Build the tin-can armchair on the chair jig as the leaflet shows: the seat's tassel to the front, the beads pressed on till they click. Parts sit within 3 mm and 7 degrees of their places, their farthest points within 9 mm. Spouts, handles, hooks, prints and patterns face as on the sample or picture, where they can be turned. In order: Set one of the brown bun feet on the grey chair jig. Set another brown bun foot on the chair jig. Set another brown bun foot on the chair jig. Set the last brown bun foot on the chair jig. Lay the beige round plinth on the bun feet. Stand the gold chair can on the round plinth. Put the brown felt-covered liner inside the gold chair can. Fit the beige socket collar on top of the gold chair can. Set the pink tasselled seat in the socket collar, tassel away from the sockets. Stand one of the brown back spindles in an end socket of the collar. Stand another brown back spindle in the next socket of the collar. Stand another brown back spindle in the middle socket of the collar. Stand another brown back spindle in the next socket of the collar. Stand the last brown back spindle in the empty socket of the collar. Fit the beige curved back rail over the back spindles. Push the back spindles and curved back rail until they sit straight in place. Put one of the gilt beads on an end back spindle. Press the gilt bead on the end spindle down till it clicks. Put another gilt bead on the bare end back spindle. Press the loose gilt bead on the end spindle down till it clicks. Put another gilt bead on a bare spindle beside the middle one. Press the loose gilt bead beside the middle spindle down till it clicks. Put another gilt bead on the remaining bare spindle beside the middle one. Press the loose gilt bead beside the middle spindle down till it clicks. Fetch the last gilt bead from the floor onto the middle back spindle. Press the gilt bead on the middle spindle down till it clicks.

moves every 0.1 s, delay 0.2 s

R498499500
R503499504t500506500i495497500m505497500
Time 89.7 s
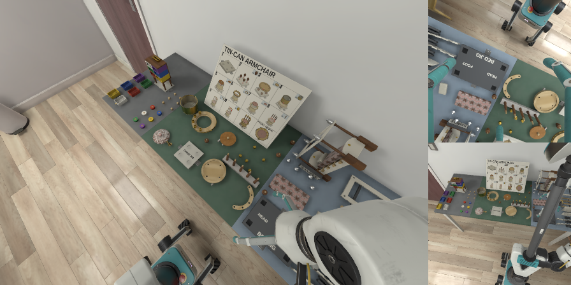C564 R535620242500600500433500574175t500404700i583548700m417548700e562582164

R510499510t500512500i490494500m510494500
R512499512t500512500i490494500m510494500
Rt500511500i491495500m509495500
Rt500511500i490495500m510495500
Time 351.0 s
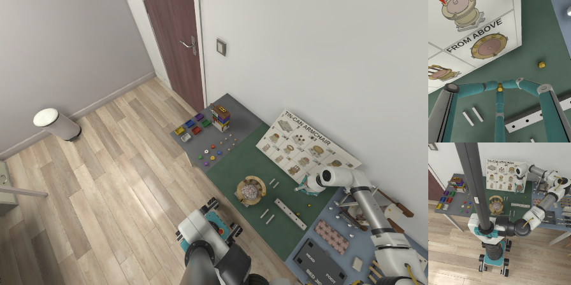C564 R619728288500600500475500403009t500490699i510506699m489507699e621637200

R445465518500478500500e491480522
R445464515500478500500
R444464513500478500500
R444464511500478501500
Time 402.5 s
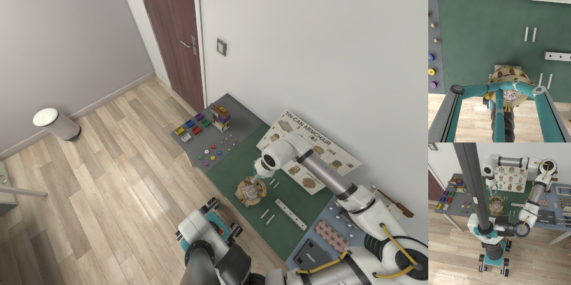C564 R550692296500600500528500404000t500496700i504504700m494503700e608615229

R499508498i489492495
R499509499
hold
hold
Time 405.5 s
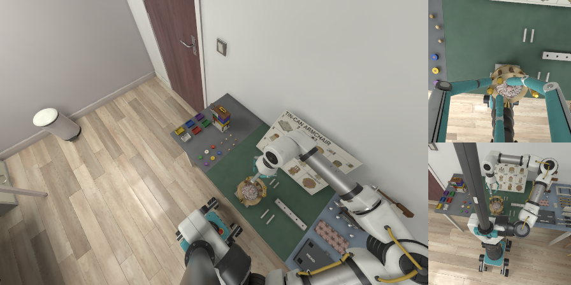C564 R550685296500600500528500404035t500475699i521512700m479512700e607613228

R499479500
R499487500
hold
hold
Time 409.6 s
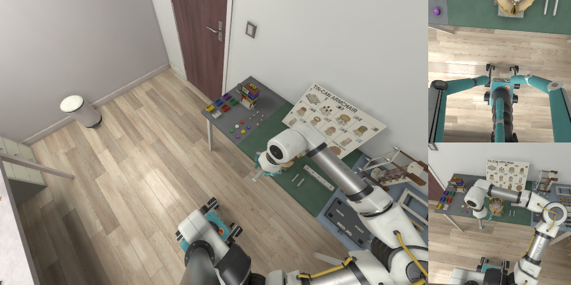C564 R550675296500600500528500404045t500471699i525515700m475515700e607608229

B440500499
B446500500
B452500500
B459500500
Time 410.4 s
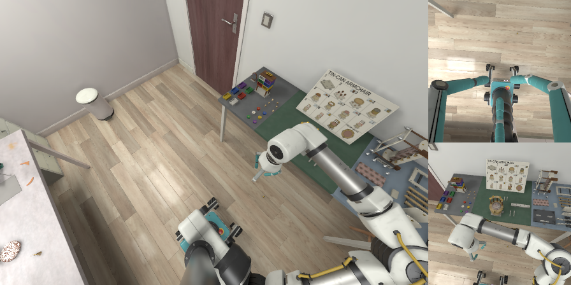C564 R550675296500600500528500404045t500471699i525515700m475515700e606608228

hold
hold
R500507499 B500500500
R502517498
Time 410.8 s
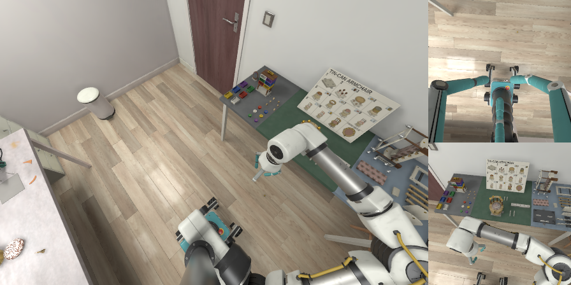C564 R550676296500600500528500404045t500471699i525515700m475515700e605608226

R507535497
R511549497
R513559496
R514562496e516530496
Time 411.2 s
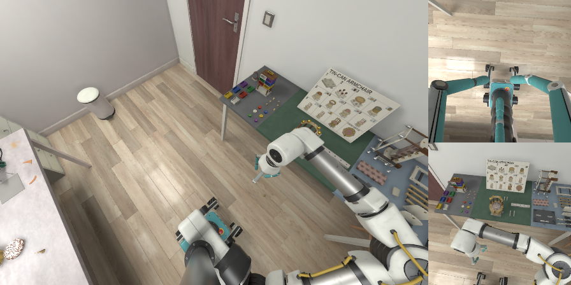C564 R552683295500600500528500404045t500471699i525515700m475515700e607611226

R514563496e515529495
R514564496
R515564496
R515564495
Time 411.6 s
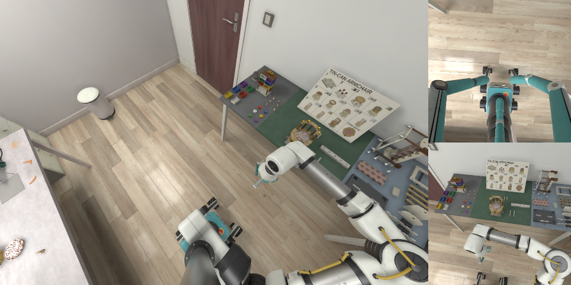C564 R557706294500600500528500404045t500471699i525515700m475515700e612621225

R514564495
R514564495
R514564495e508532497
R515564495
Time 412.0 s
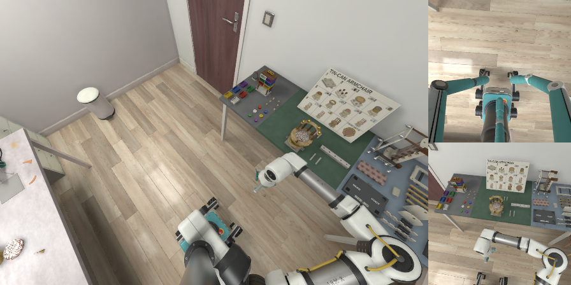C564 R562728292500600500528500404045t500471699i525515700m475515700e616633225

R515563494
R514564493
R515563492
R514563491
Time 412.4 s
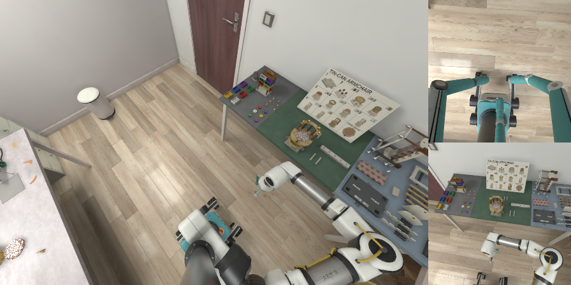C564 R568752290500600500528500404045t500471699i525515700m475515700e618645225

R515563491e501534497
R515564490
R515563490
R514563489
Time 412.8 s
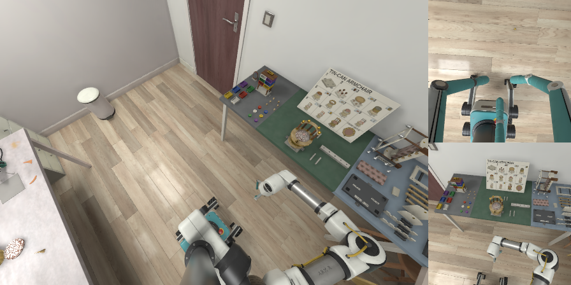C564 R573774287499600500528500404045t500471699i525515700m475515700e619658224

R515563489
R515563488
R515563488e493536497
R514562488e491536498
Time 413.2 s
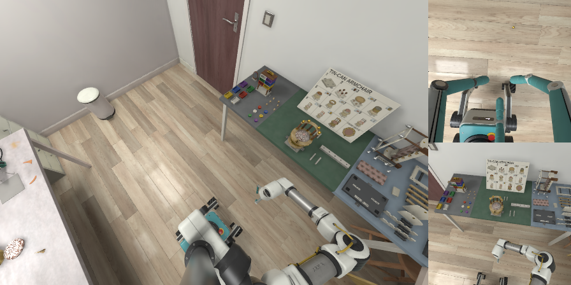C564 R579797284499600500528500404045t500471699i525515700m475515700e618671223

R515562488e490537498
R514563487e488539497
R515563487
R515563487
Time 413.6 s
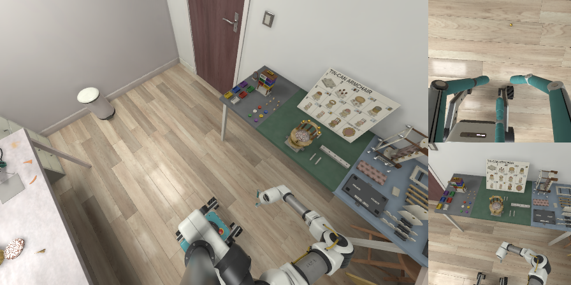C564 R584820279499600500528500404045t500471699i525515700m475515700e615684222

R515562488
R514562488
R514558489
R513552489
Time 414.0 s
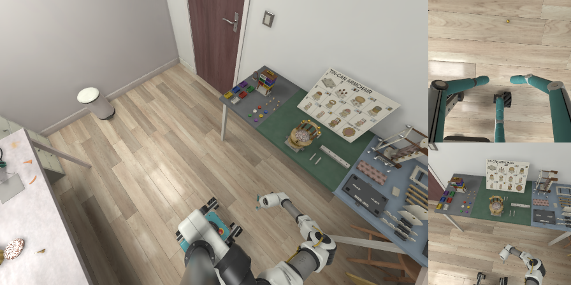C564 R590842275499600500528500404045t500471699i525515700m475515700e609699221

R509539492
R506526494
R503512498
hold
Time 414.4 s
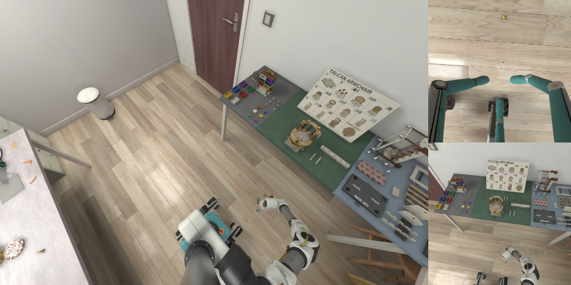C564 R594860271499600500528500404045t500471699i525515700m475515700e600713220

R500500500
hold
hold
hold
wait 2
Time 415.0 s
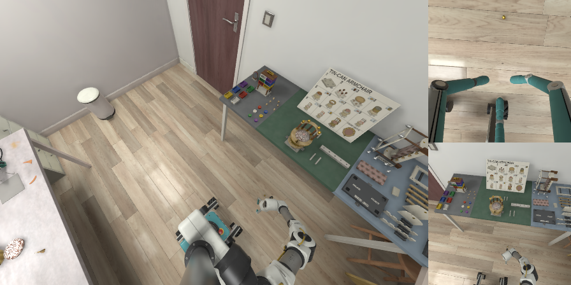C564 R595862271500600500528500404045t500471699i525515700m475515700e598716220

R500498499
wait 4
R499501500
R498506499e501509499
R497513499e503516498
R497519498e506523498
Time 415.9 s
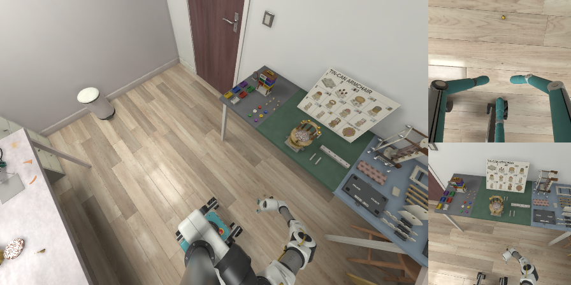C564 R595862271500600500528500404045t500471699i525515700m475515700e598716220

R498523499e506527498
R498528499499500500500e504531499
R498531499e503534500
R499529499e506532500
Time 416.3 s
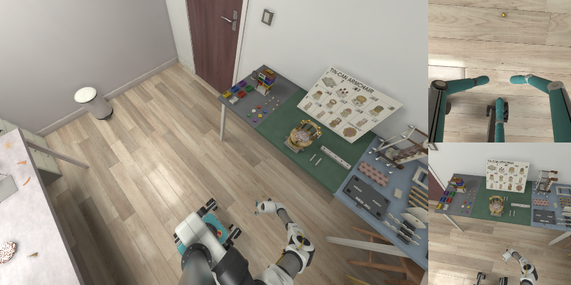C564 R590863266500600500528500404045t500471699i525515700m475515700e595717216

R499527499500500500500e508530499
R499526499e509529499
R498526499e509529499
R499524499500500500500e510528500
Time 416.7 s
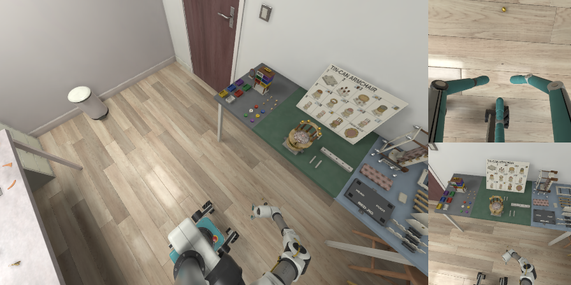C564 R580864258499600499528500404045t500471699i525515700m475515700e589719207

R498524500e510528500
R498524499e510528500
R498523499e511528499
R500523499e511528499
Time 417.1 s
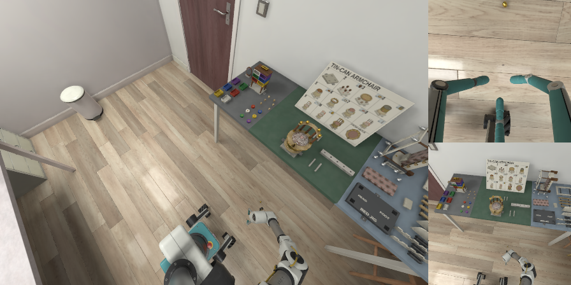C564 R570863248499600499528500404045t500471699i525515700m475515700e583718198

R499525499e509530499
R499524500e509529500
R499522500500500500500e510528499
R499522500e510529499
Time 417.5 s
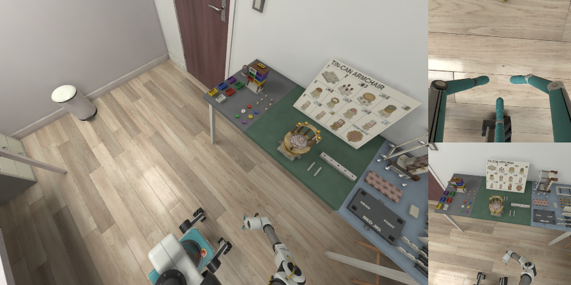C564 R561861240499600499528500404045t500471699i525515700m475515700e577716190

R500523500e510530498
R499525500e509532498
R500525500e509532497
R500523501e509532497
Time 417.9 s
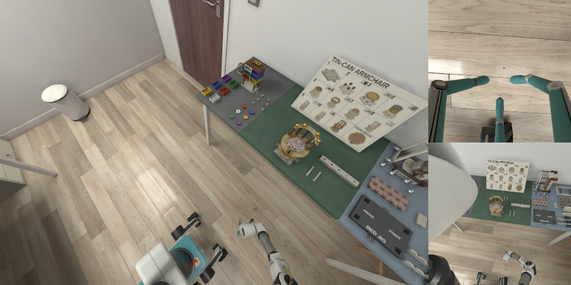C564 R549858230499600499528500404045t500471699i525515700m475515700e570714180

R501522502e509531496
R501522501e508532495
R502521502e508532494
R502518502501500499500e509531492
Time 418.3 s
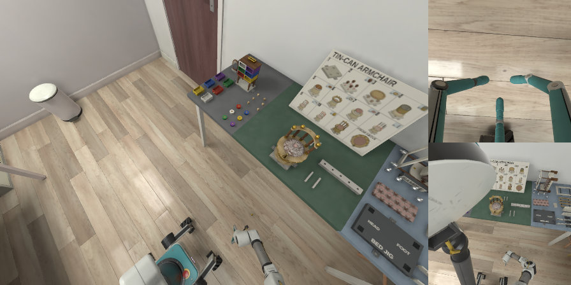C564 R538853219499600499528500404045t500471699i525515700m475515700e561711167

R503514503e507527491
R503508502e503520491
R503502503501500499500e499511494
Re497505497
